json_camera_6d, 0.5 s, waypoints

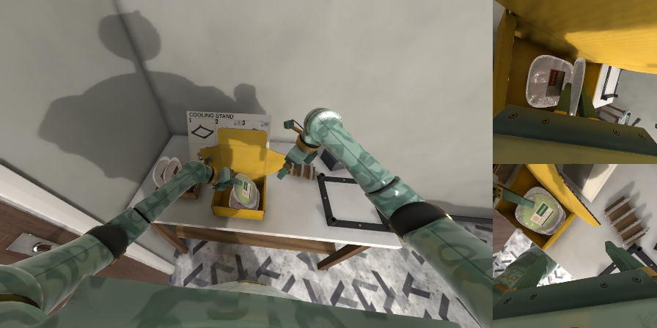R 158 7 597, -17 53 83, 65 -57 50, 110. L -37 85 705, 67 29 68, 73 -39 -56, 15. Base. Head 6 49. Camera 703, 0 -66 -75
{"right": {"position": [0.158, 0.007, 0.597], "rotation": [-0.738, -0.629, 0.243, 0.651, -0.572, 0.498], "gripper": 0.110}, "left": {"position": [-0.037, 0.085, 0.705], "rotation": [-0.104, -0.875, 0.473, 0.732, -0.390, -0.559], "gripper": 0.015}, "base": [0.000, 0.000, 0.000], "head": [0.100, 0.849]}

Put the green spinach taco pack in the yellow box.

{"right": {"position": [0.158, 0.007, 0.597], "rotation": [-0.738, -0.629, 0.243, 0.651, -0.572, 0.499], "gripper": 0.110}, "left": {"position": [-0.038, 0.096, 0.717], "rotation": [-0.067, -0.891, 0.449, 0.829, -0.300, -0.471], "gripper": 0.088}, "base": [0.000, 0.000, 0.000], "head": [0.098, 0.848]}
